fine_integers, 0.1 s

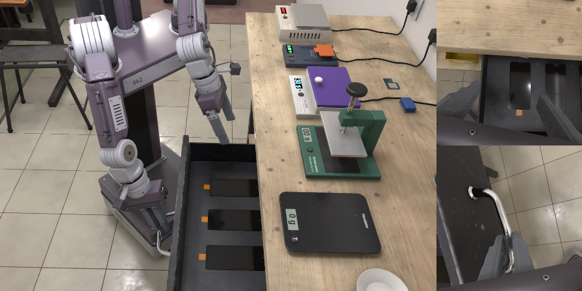R 527 -333 48, 33 13 -93, -68 -66 -33, 13. L 486 -49 205, 29 21 -93, 57 -82 0, 91. Camera 1041 -650 946, -50 51 -70, 70 71 2
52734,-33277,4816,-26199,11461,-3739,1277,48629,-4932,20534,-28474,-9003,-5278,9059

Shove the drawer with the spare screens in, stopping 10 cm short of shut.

56693,-29315,4805,-26189,11202,-3737,818,48633,-5047,20502,-28476,-8985,-5263,9059
